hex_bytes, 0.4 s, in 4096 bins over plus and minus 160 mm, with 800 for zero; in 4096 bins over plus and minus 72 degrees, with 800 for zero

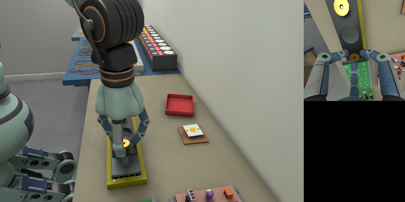R -58 311 331, 1 100 0, 85 -1 -52, 33, tips 0 -25 146, 21 13 146, -21 12 147. Base. Camera 414, 1 52 85, 100 -1 0

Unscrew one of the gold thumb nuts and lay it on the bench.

8008008007F2801D2CC3E800800800800800800800800800800800800
